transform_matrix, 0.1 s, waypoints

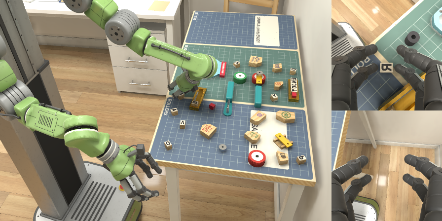R 512 -246 133, 60 14 -79, 23 -97 0, 57, tips 18 -37 146, 18 36 147, -18 36 147, -18 -36 147. L 425 269 39, -48 36 -80, 61 80 0, 29, tips 18 23 146, 18 -23 146, -18 -23 147, -18 22 147. Base. Camera 776 -738 916, -28 68 -68, 94 33 -6
right matrix: 0.766 0.234 0.598 0.512 0.185 -0.972 0.144 -0.246 0.616 0.000 -0.788 0.133; gripper: 0.057; thumb: 0.018 -0.037 0.146; index: 0.018 0.036 0.147; middle: -0.018 0.036 0.147; ring: -0.018 -0.036 0.147
left matrix: -0.634 0.606 -0.480 0.425 0.486 0.796 0.362 0.269 0.601 -0.004 -0.799 0.039; gripper: 0.029; thumb: 0.018 0.023 0.146; index: 0.018 -0.023 0.146; middle: -0.018 -0.023 0.147; ring: -0.018 0.022 0.147
base: 0.000 0.000 0.000

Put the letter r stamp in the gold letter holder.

right matrix: 0.762 0.247 0.599 0.513 0.198 -0.969 0.148 -0.247 0.617 0.006 -0.787 0.133; thumb: 0.018 -0.037 0.147
left matrix: -0.636 0.605 -0.478 0.425 0.485 0.796 0.363 0.270 0.600 -0.001 -0.800 0.035; gripper: 0.030; thumb: 0.018 0.023 0.147; index: 0.018 -0.023 0.147; middle: -0.018 -0.024 0.147; ring: -0.018 0.023 0.147
